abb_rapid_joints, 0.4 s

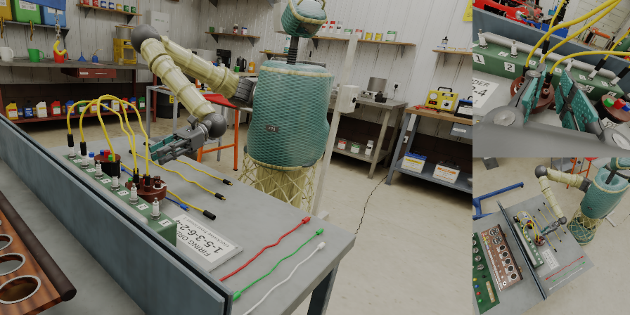R joints 120 34 49 125 -155 -88 122, 794 -164 147, 92 -30 -26, -30 -95 1, 26. Torso joints 531. Base. Camera 1486 366 467, -87 -36 -34, -41 91 11
MoveAbsJ [119.8,34.2,48.8,124.7,-154.6,-87.6,122.0], vmax, fine, tool0;
g_MoveTo 26.0;
Set_torso [531.3];
Set_base [0.0,0.0,0.0];

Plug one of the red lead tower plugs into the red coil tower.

MoveAbsJ [120.9,30.2,58.5,125.3,-132.6,-86.4,117.9], vmax, fine, tool0;
g_MoveTo 32.7;
